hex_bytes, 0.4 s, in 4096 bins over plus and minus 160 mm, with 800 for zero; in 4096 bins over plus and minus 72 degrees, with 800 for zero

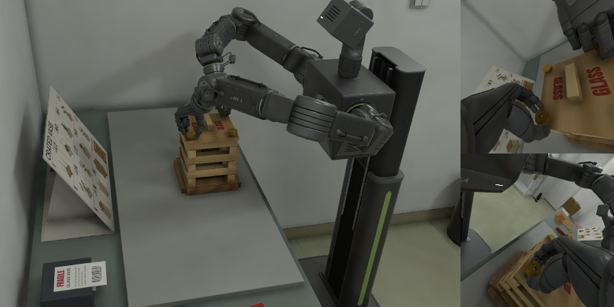R 13 734 1423, 0 100 2, 39 2 -92, 20, tips 11 22 104, 20 56 105, 5 54 105, -8 34 53, -18 33 47. L -75 730 1275, 2 100 -2, 77 -2 -64, 31, tips 13 -17 104, 20 -61 106, 5 -61 106, -8 -34 50, -18 -34 44. Base. Camera 1788, 3 53 85, 100 -5 0

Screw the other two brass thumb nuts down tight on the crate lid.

80C7FD808817809CE8F0D80782A7F37F57F08017FE7EB7FB7F47FF7EA7FE80D7EC7FE7FE7FC7F68022BB9C980080080080080080080D7FB7F380180382F800800800800800800
